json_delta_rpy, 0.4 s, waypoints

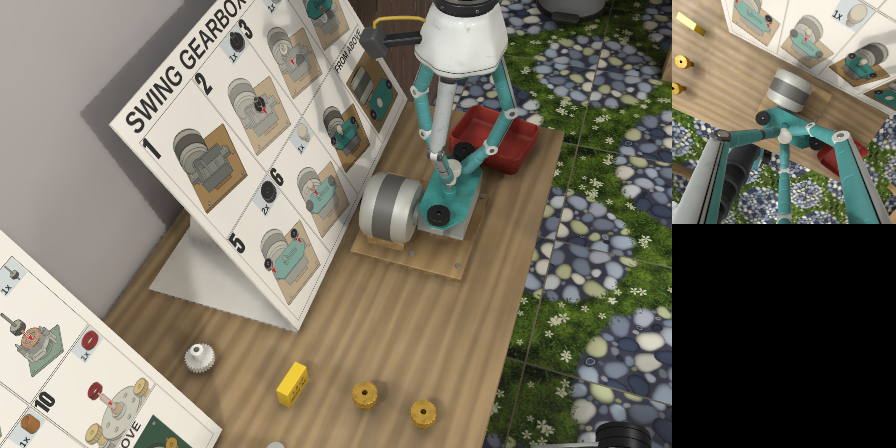R 416 -129 116, 0 0 -100, -18 -98 0, 15, tips 0 -12 198, 13 7 199, -12 8 199. Camera 371 425 648, 21 -63 -75, -97 -24 -6

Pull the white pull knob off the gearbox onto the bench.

{"arm": {"position": {"x": 4.9, "y": 11.9, "z": 25.4}, "rotation": {"roll": 0.1, "pitch": 0.1, "yaw": -9.7}, "grip": 0.24, "thumb": {"thumb_x": 0.0, "thumb_y": 28.5, "thumb_z": -12.0}, "index": {"index_x": -41.0, "index_y": -23.0, "index_z": -23.0}, "middle": {"middle_x": 39.3, "middle_y": -23.7, "middle_z": -22.7}}}
